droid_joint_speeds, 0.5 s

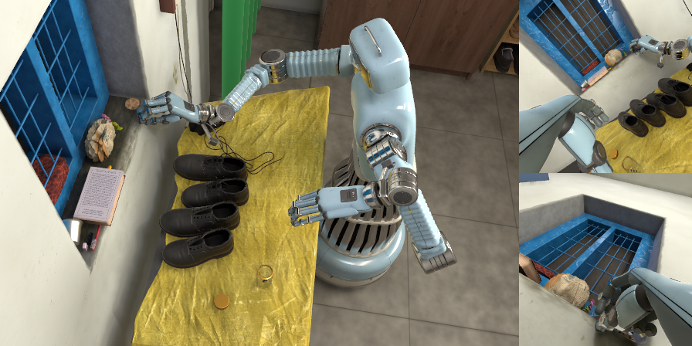R joints 87 27 -63 72 -46 -47 110, 814 113 988, 86 27 -44, 42 13 90, 8, tips 16 75 126, 26 99 127, 7 100 127, -10 63 72, -21 60 63. L joints -33 72 109 121 108 -98 15, 306 427 1048, 0 0 -100, -100 0 0, 108, tips 16 -23 126, 25 -155 127, 7 -155 127, -11 -156 122, -28 -156 103. Torso joints 198. Camera 518 1062 2195, -4 -55 -84, -100 -4 7

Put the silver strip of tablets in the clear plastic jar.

[0.00, 0.00, 0.00, 0.00, 0.00, 0.00, 0.00, 0.99, 0.000, 0.007, 0.000, -0.001, -0.005, -0.001, 0.000, -0.004, -0.001, -0.001, 0.000, -0.003, 0.000, 0.001, -0.003, 0.00, 0.00, 0.00, 0.00, 0.00, 0.00, 0.00, 0.00, 0.000, 0.000, 0.000, 0.000, 0.000, 0.000, 0.000, 0.000, 0.000, 0.000, 0.000, 0.000, 0.000, 0.000, 0.000, 0.000]
